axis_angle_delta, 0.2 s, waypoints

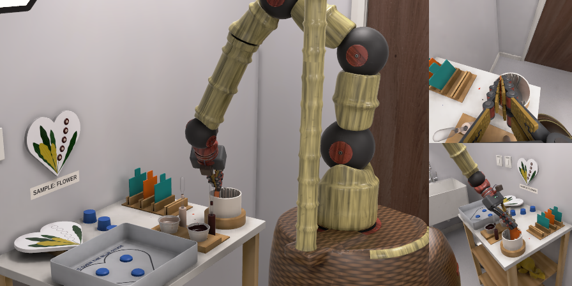R 497 28 125, 44 -53 -72, -77 -64 0, 2. Camera -980 1202 785, 75 -60 -28, -62 -79 0

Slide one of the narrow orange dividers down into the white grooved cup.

position: 0.0 -0.1 -1.6; rotation: 0.91 0.40 0.13 0.4; gripper: 0.0
